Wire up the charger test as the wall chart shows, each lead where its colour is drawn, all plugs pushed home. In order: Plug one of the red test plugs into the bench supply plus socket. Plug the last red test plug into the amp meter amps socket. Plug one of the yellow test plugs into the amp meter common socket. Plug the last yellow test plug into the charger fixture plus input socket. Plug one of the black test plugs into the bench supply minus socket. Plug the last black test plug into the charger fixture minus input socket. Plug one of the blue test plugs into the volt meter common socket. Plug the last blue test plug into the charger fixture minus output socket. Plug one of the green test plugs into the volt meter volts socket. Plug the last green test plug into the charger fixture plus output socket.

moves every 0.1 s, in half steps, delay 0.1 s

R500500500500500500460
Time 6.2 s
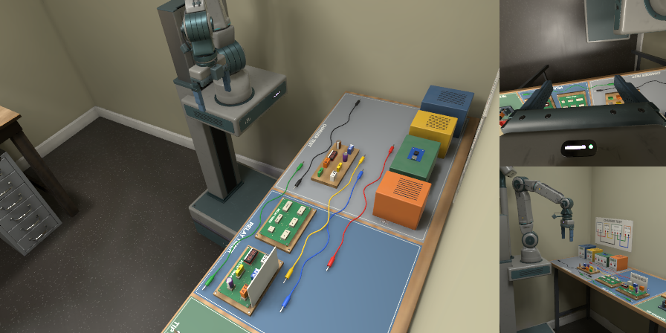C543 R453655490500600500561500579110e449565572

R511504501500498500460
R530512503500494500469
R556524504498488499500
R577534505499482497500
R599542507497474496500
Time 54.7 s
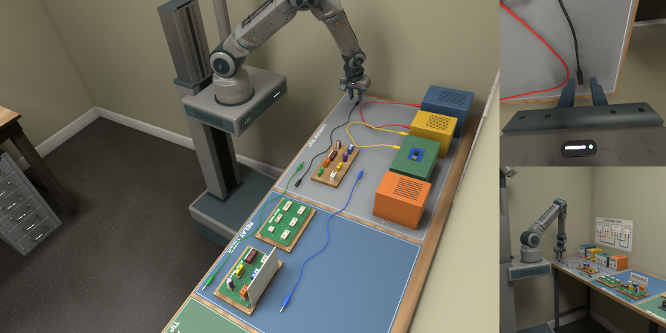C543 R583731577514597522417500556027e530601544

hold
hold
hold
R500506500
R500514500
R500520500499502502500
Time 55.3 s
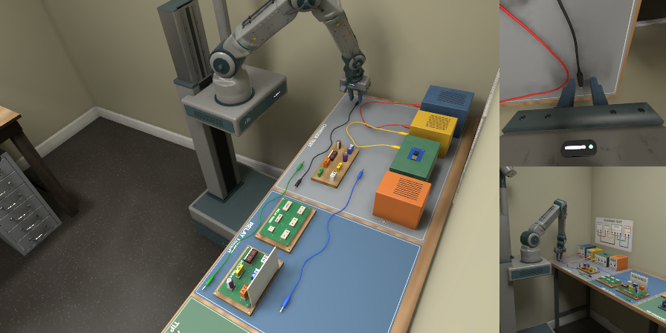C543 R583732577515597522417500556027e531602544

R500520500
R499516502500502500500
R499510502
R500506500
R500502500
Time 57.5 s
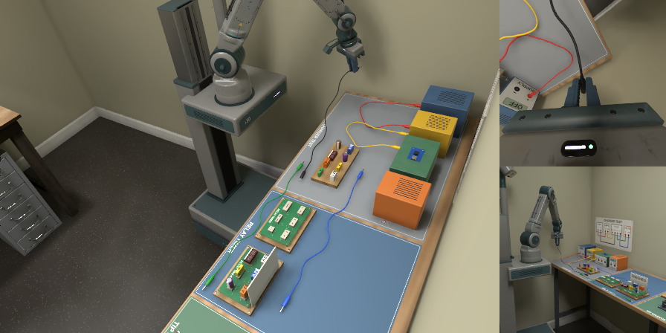C543 R579690578524597509465500594011e498573562

R495376496500564500500
R505384494500560500500
R519398489500554500500
R535428483500546500500
R553462481500540500500
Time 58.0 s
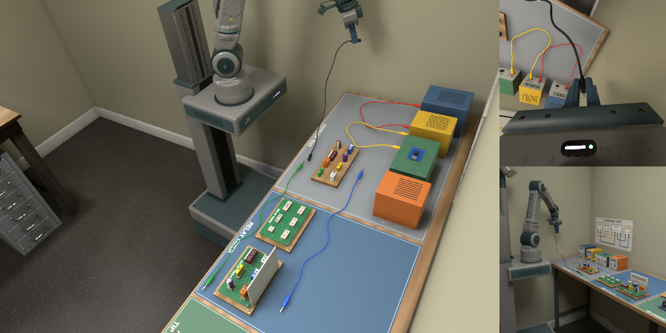C543 R580661576525597496516500599011e486568567

R573506472500540500500
R590548463500544500500
R595580454500544500500
R589598447500534500500
R574610442501522498500
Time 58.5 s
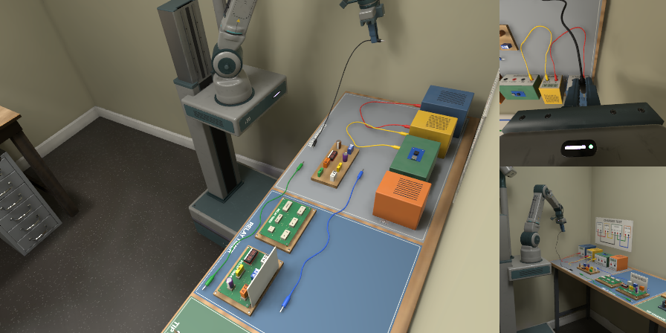C543 R600669567521597487550500587011e509579567

R562616434
R550622433
R543624432
R540626435
R541626437
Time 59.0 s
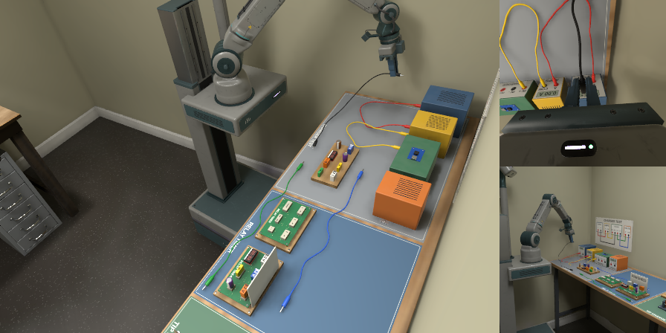C543 R614698551521597486556500583011e529596561

R539618445
R536602462
R531578477
R524554487
R515532492
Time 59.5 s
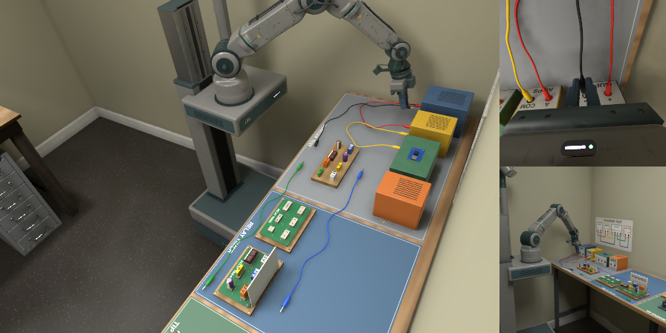C543 R623724541521597486556500583011e541613556

hold
hold
hold
hold
hold
R503500499
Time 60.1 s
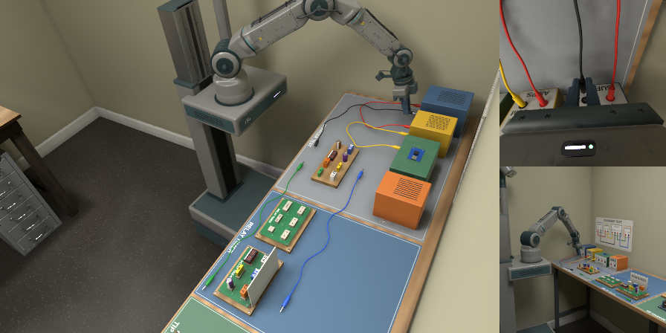C543 R624727540521597486555499583011e542615556

R508498497
R511498496
R512500494
R510500494
R511500492
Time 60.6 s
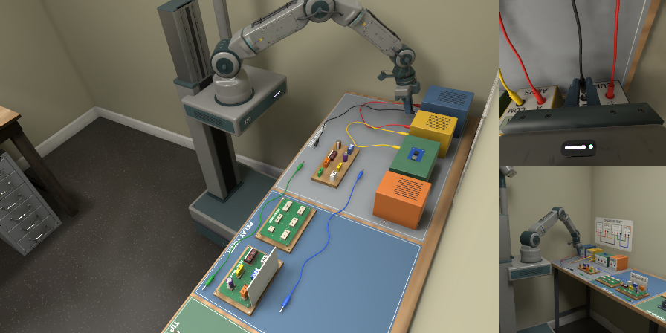C543 R626727539521597486555500583011e543617555

R512498493
R511500492
R511500492
R512500493
R512500493
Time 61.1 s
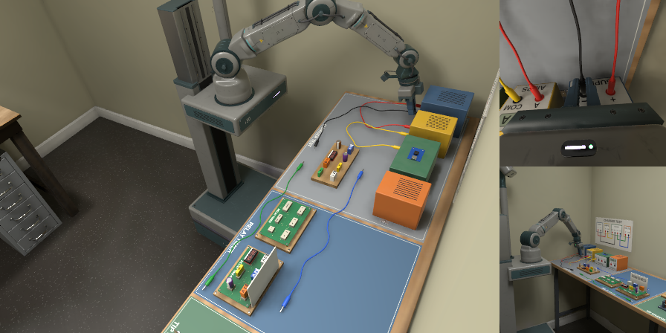C543 R628726538521597487555500583011e544619554

R512500493
R513500491
R516500490
R517500488
R517500488
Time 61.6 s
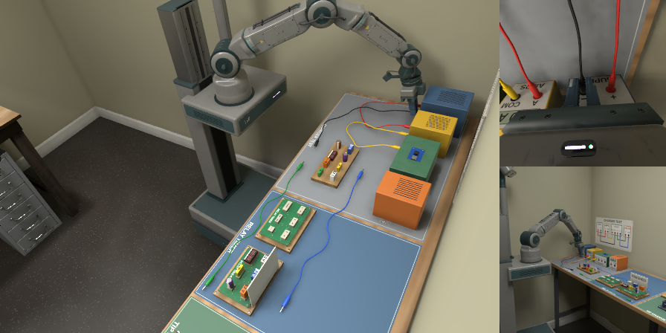C543 R630726537520597487555500583011e545621553

R519500487
R522500486
R503502499500500500500
R504502497499500497500
hold
